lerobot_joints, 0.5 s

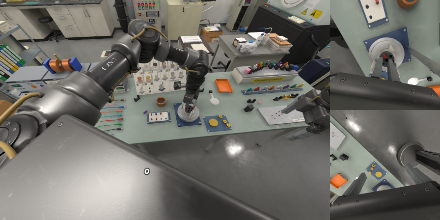R joints 130 39 -128 115 -68 22 -110, 480 -310 1181, 0 0 -100, -100 0 0, 110. L joints 95 5 -115 79 -67 9 75, 561 75 995, 1 0 -100, 100 0 1, 15. Torso joints 862. Base. Camera 115 30 1547, 51 23 -82, 41 -91 0
{"right_j1.pos": 129.7, "right_j2.pos": 39.4, "right_j3.pos": -127.7, "right_j4.pos": 115.1, "right_j5.pos": -68.0, "right_j6.pos": 22.4, "right_j7.pos": -110.1, "right_grip.pos": 100, "left_j1.pos": 94.7, "left_j2.pos": 5.2, "left_j3.pos": -114.8, "left_j4.pos": 79.3, "left_j5.pos": -66.6, "left_j6.pos": 8.7, "left_j7.pos": 75.0, "left_grip.pos": 13, "t1.pos": 862.3, "forward.pos": 0.0, "left.pos": 0.0, "turn_left.pos": 0.0}

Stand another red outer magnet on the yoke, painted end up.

{"right_j1.pos": 129.7, "right_j2.pos": 39.3, "right_j3.pos": -127.7, "right_j4.pos": 115.0, "right_j5.pos": -68.1, "right_j6.pos": 22.5, "right_j7.pos": -110.1, "right_grip.pos": 100, "left_j1.pos": 97.3, "left_j2.pos": 15.3, "left_j3.pos": -113.5, "left_j4.pos": 92.2, "left_j5.pos": -68.1, "left_j6.pos": 6.1, "left_j7.pos": 85.8, "left_grip.pos": 22, "t1.pos": 861.4, "forward.pos": 0.1, "left.pos": 0.0, "turn_left.pos": 0.0}
